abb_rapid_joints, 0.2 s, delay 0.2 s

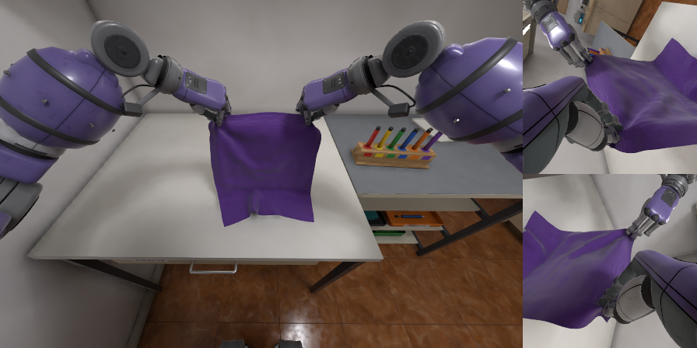R joints 96 50 -57 103 87 -63 -52, 569 -128 1079, 53 -1 -85, 1 100 0, 0, tips 13 42 124, 22 52 126, 1 52 125, -13 47 122. L joints 89 43 -46 102 81 -71 -53, 570 115 1079, 53 0 -85, 0 100 0, 0, tips 16 -41 124, 25 -50 126, 6 -49 125, -10 -43 56. Torso joints 445. Base. Head 0 49. Camera 159 0 1327, 66 0 -75, 0 -100 0
T_ROB_R: MoveAbsJ [96.2,49.6,-57.4,102.7,86.9,-63.4,-52.1], vmax, fine, tool0;
T_ROB_R: g_MoveTo 0.0;
T_ROB_R: Set_thumb [12.6,42.3,123.8];
T_ROB_R: Set_index [21.9,51.5,126.0];
T_ROB_R: Set_middle [1.4,52.1,125.4];
T_ROB_R: Set_ring [-12.5,47.2,122.0];
T_ROB_L: MoveAbsJ [88.5,43.3,-45.8,102.1,80.9,-71.2,-52.8], vmax, fine, tool0;
T_ROB_L: g_MoveTo 0.0;
T_ROB_L: Set_thumb [16.1,-40.6,124.2];
T_ROB_L: Set_index [25.3,-49.8,125.6];
T_ROB_L: Set_middle [5.7,-49.1,125.1];
T_ROB_L: Set_ring [-10.1,-42.9,55.7];
Set_torso [445.4];
Set_base [0.0,0.0,0.0];
Set_head [0.1,48.7];

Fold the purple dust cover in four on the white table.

T_ROB_R: MoveAbsJ [103.3,45.0,-56.4,94.2,88.0,-66.0,-56.7], vmax, fine, tool0;
T_ROB_R: Set_thumb [22.1,85.3,95.1];
T_ROB_R: Set_index [17.7,21.5,109.0];
T_ROB_R: Set_middle [5.6,36.8,117.1];
T_ROB_L: MoveAbsJ [96.3,38.7,-44.6,93.6,81.0,-73.8,-57.2], vmax, fine, tool0;
T_ROB_L: Set_thumb [22.3,-84.5,95.3];
T_ROB_L: Set_index [15.2,-25.7,112.0];
T_ROB_L: Set_middle [3.7,-27.3,109.8];
T_ROB_L: Set_ring [-10.1,-42.3,56.2];
Set_torso [446.3];
Set_base [0.1,0.2,0.0];
